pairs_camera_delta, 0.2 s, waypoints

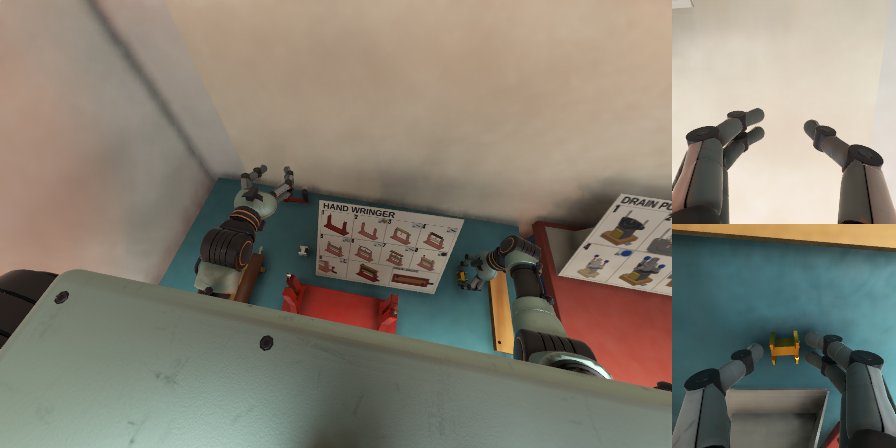R 451 182 855, -18 46 87, -10 87 -49, 46, tips 0 -32 146, 12 31 147, -12 31 147. L -153 -127 600, 21 -74 64, -97 -23 5, 43, tips 0 31 145, 12 -29 146, -12 -30 147. Base. Camera 859, 0 -49 -87

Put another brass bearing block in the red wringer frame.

R: position x=+0 y=+0 z=+1 rotation rx=+0.0 ry=+0.3 rz=+0.1 grip=-2 thumb thumb_x=+0 thumb_y=+3 thumb_z=+0 index index_x=+0 index_y=-2 index_z=+0 middle middle_x=+0 middle_y=-2 middle_z=+0 | L: rotation rx=-0.1 ry=+0.0 rz=+0.0 grip=+1 thumb thumb_x=+0 thumb_y=-1 thumb_z=+0 index index_x=+0 index_y=+0 index_z=+0 middle middle_x=+0 middle_y=+0 middle_z=+0 | base forward=+0 left=+0 turn_left=+0.0
